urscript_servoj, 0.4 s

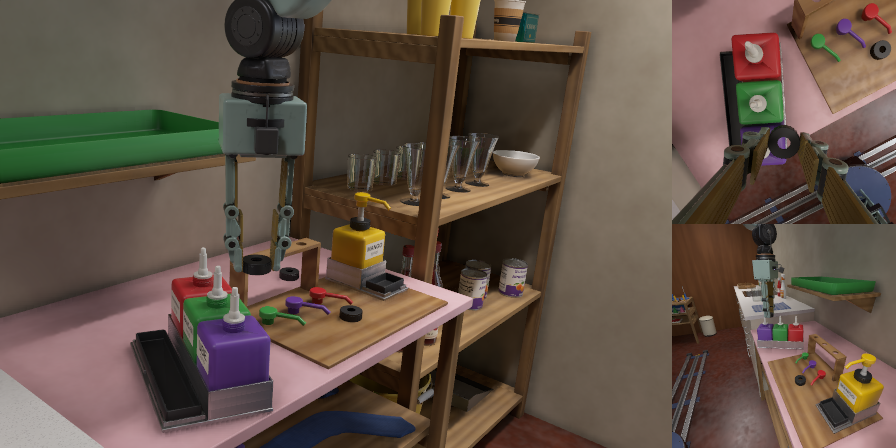R joints -10 42 95 -1 43 -133, 839 137 233, 0 -1 -100, -60 -80 0, 45. Torso joints 206. Base. Camera 158 827 580, 58 -76 -29, -78 -62 7
servoj([-0.1709, 0.7339, 1.6640, -0.0104, 0.7430, -2.3167])
rq_move(190)
set_torso([0.206])
set_base([0.000, 0.000, 0.0000])

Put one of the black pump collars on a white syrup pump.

servoj([-0.2324, 0.7267, 1.6624, -0.0069, 0.7538, -2.8069])
rq_move(204)
set_base([0.000, 0.000, -0.0002])
